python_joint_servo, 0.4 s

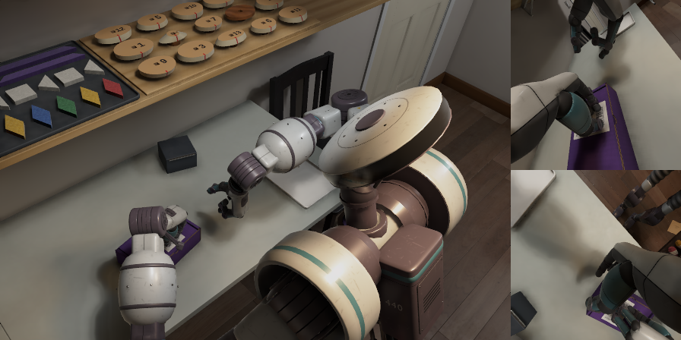R joints 93 42 -89 131 54 -89 -98, 573 -72 950, 82 10 -57, -56 -8 -82, 35, tips 21 20 153, 21 96 155, 9 55 93. L joints 41 33 -26 119 54 -79 -31, 603 97 887, 17 2 -98, -34 94 -4, 18, tips 21 -39 153, 30 -77 155, 6 -77 155. Torso joints 491. Base. Camera -151 662 2087, 45 -56 -69, -73 -67 7
right.servo_j([1.622, 0.731, -1.552, 2.295, 0.943, -1.547, -1.703])
right.gripper.move(0.035)
right.move_thumb(0.021, 0.020, 0.153)
right.move_index(0.021, 0.096, 0.155)
right.move_middle(0.009, 0.055, 0.093)
left.servo_j([0.722, 0.570, -0.449, 2.083, 0.949, -1.373, -0.534])
left.gripper.move(0.018)
left.move_thumb(0.021, -0.039, 0.153)
left.move_index(0.030, -0.077, 0.155)
left.move_middle(0.006, -0.077, 0.155)
torso.move(0.491)
base.move(0.000, 0.000, 0.000)

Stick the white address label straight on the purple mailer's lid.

right.servo_j([1.622, 0.730, -1.552, 2.291, 0.944, -1.546, -1.704])
left.servo_j([0.714, 0.568, -0.454, 2.068, 0.946, -1.358, -0.546])
left.move_thumb(0.022, -0.039, 0.153)
